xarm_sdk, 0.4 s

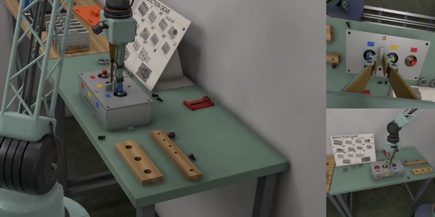R 527 -405 112, 2 1 -100, 100 2 2, 13. Base. Camera -1006 161 869, 80 -39 -46, -41 -91 5
arm.set_servo_cartesian([527.0, -404.9, 111.7, 179.1, -0.4, 90.9])
arm.set_gripper_position(64)
base.move(0.0, 0.0, 0.0)

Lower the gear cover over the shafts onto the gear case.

arm.set_servo_cartesian([527.1, -405.1, 111.6, 179.0, -0.4, 90.9])
arm.set_gripper_position(139)
base.move(0.1, 0.0, 0.0)
